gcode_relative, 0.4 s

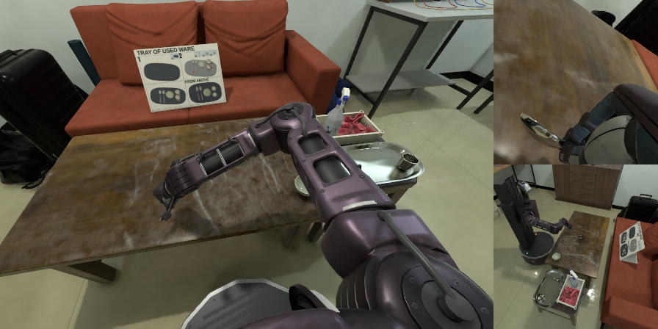R 473 65 58, 0 0 -100, 76 65 0, 0, tips 13 36 104, 18 42 105, 3 38 105, -11 39 102, -23 40 92. Base. Head -24 49. Camera 122 -33 566, 60 -27 -75, -41 -91 0

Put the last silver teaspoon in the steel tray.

G91 G1 X2.9 Y-44.3 Z41.5 A-0.4 B-0.1 C-7.5 S0.1
M100 (middle) -0.1 -1.0 0.0
